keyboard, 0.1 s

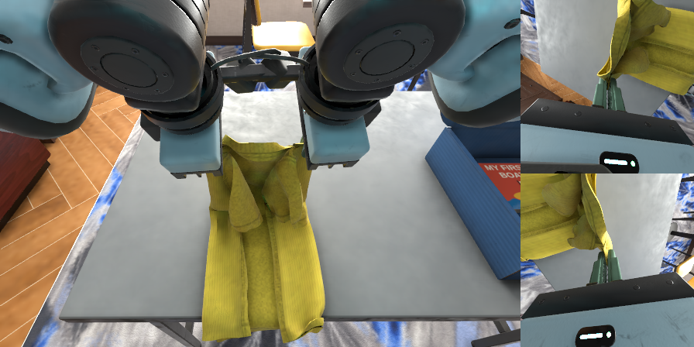R 67 233 254, 1 90 43, -8 -42 90, 5. L -64 236 244, 0 91 42, 7 42 -90, 5. Base. Head 0 49. Camera 420, 0 75 66, 100 0 0

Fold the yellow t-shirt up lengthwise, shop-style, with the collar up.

R> r1 s2 x2 L> r1 s3 i1 x2
